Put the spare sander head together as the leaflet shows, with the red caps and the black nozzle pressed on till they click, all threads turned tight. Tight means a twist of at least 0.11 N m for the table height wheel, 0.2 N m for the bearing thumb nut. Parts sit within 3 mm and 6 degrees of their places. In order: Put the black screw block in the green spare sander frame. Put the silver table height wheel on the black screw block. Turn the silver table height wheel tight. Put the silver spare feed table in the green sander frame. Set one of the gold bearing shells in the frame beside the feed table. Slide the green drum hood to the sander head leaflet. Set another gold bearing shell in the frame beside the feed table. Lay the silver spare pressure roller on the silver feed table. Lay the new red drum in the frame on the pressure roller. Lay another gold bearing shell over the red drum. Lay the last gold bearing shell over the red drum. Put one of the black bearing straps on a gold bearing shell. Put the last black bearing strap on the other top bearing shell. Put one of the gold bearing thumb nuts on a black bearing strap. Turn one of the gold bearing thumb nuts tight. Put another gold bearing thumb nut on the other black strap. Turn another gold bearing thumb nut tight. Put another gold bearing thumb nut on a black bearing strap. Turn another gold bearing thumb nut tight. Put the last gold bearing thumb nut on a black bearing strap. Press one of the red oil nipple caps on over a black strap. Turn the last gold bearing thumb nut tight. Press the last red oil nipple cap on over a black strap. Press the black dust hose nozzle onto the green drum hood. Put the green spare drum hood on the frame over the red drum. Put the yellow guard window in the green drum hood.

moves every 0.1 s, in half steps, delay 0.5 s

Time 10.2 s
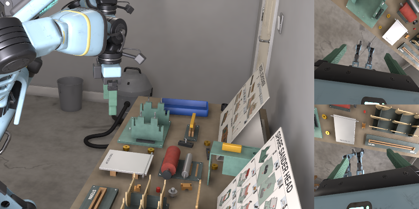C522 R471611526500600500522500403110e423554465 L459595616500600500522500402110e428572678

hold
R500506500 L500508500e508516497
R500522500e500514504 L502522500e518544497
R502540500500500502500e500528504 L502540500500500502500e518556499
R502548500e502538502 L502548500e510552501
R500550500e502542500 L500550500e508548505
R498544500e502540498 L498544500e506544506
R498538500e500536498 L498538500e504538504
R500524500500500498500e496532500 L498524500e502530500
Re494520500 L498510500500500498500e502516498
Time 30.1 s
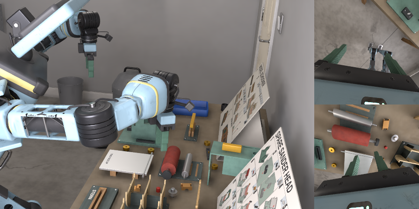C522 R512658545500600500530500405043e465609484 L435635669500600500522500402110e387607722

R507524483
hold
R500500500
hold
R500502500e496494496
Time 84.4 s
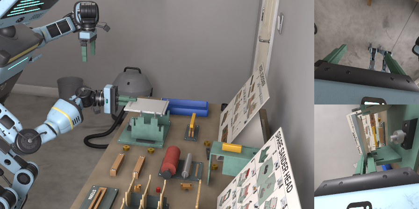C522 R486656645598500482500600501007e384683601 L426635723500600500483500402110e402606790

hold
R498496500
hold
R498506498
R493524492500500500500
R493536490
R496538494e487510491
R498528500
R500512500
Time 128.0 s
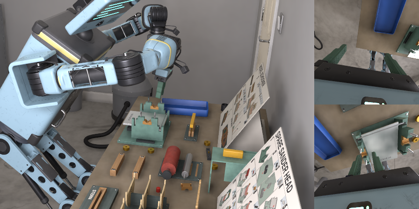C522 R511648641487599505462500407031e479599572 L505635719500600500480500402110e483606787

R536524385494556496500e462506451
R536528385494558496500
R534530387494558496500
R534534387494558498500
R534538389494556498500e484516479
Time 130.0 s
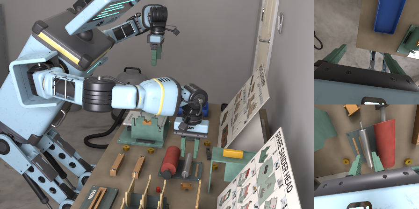C522 R534672564500600501402500520031e461610541 L505635719500600500480500402110e483606787

hold
hold
R500500500500500500481
hold
hold
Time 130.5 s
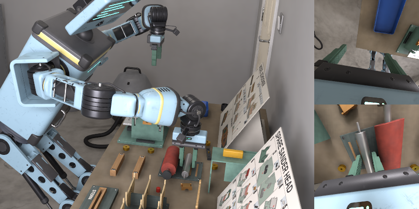C522 R534680564500600501402500520031e461614540 L505635719500600500480500402110e483606787

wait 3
R500470500e498482500
R498440502500494500500e494468498
R491420517500470500500e492460501
R480416534500444500500
R471422548500432500500
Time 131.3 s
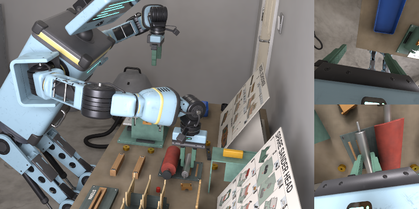C522 R534680564500600501402500520023e461614540 L505635719500600500480500402110e483606787

R468430555500430500500
R464438557500428502500
R462440561500426502500e494470504
R461442565500428500500
R461446567500428500500
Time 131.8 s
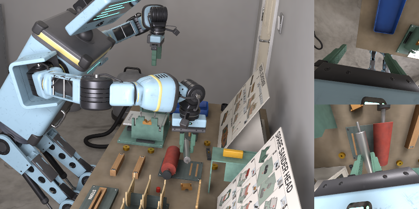C522 R530661570500600501401500485023e458605540 L505635719500600500480500402110e483606787

R459450567500428502500
R459452567500428502500
R457456569500428502500e509476519
R455460574500426502500e514478523
R455466576500426500500e516480525
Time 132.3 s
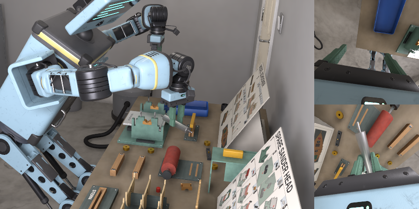C522 R520646585500600501429500430023e458598541 L505635719500600500480500402110e483606787

R455470576500428500500e518480529
R453480576500428502500e522488530
R453492576500428502500e527494534
R455508576500428502500e529500534
R457524571502430500500e531510534
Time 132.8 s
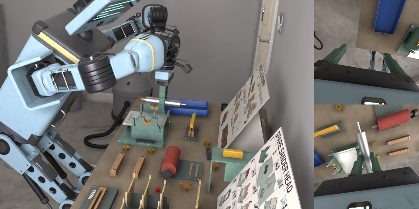C522 R508635604498600500490500400023e461593547 L505635719500600500480500402110e483606787

R462544561502428500500e532526530
R470562550500428502500e532536526
R480572534500430500500e527546516
R488574521500436500500e521548506
R493564511500446500500e514542503
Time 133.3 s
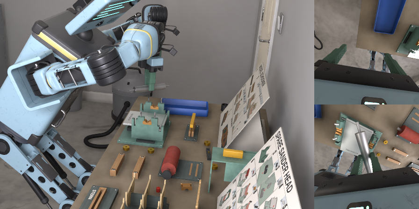C522 R495634627499600499561500421023e468592556 L505635719500600500480500402110e483606787

R494550506500460500500e508530499
R498536504500478500500
R498524500500492500500
R500512500
hold
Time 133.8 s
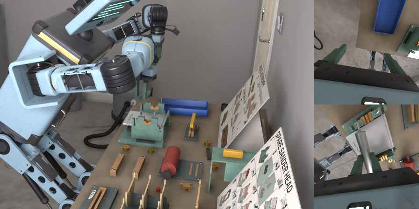C522 R490651635499600498595500468023e475603561 L505635719500600500480500402110e483606787

hold
hold
R500500500
R500506498
R500510498
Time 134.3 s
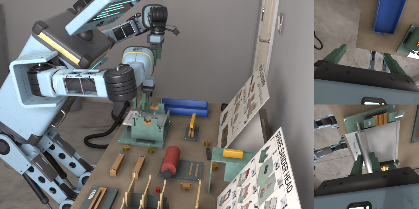C522 R489659636500600498598500482023e476607561 L505635719500600500480500402110e483606787

R500510498
R500508498
R500508498
R498508500
R498508500
R500508500
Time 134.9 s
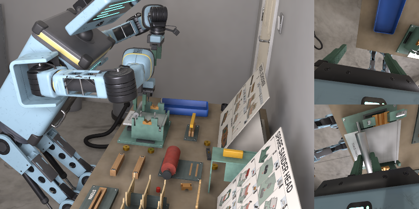C522 R489661635500600498598500482023e476608560 L505635719500600500480500402110e483606787

R500510500
R500508500
R500508500
R500508500
R500508500
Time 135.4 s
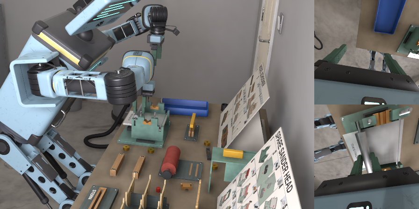C522 R489663635500600498598500482023e476610560 L505635719500600500480500402110e483606787

R500508500
R500508500
hold
hold
R500502500498502500515
